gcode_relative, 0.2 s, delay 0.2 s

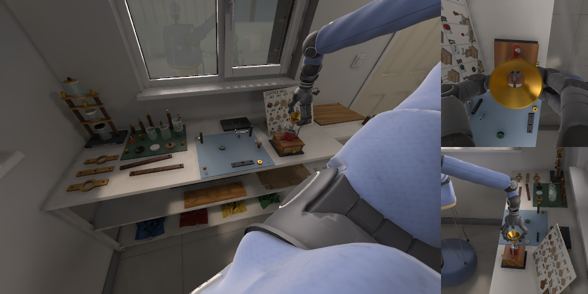R 389 -840 203, -4 -6 -100, -86 51 0, 48, tips 0 -34 163, 15 38 177, -15 34 161. Base. Camera 116 -63 629, 57 -48 -66, -65 -76 0

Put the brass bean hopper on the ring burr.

G91 G1 X-0.2 Y1.4 Z-20.1 A-0.2 B0.3 C0.0 S33.0
